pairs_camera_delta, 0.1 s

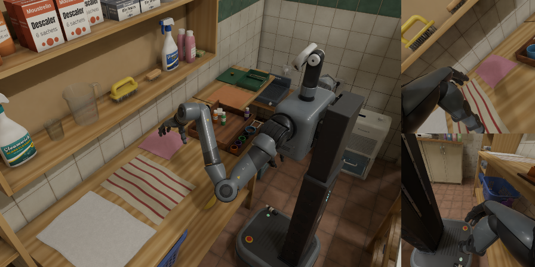R 454 170 1765, 37 89 27, -79 45 -42, 48, tips 17 15 124, 26 79 125, 6 79 125, -13 40 67. L -119 13 1404, 1 78 62, 77 40 -51, 96, tips 17 13 122, 29 -106 123, 6 -107 125, -18 -107 121. Base. Camera 1969, 0 -78 -62

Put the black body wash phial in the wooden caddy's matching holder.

R: position x=+13 y=+34 z=+26 rotation rx=+6.1 ry=+11.1 rz=+6.9 grip=-1 thumb thumb_x=+0 thumb_y=+0 thumb_z=+0 index index_x=+0 index_y=+0 index_z=+0 middle middle_x=+0 middle_y=+0 middle_z=+0 ring ring_x=+0 ring_y=+0 ring_z=-1 | L: position x=+0 y=+0 z=+0 | base forward=+0 left=+0 turn_left=+0.0
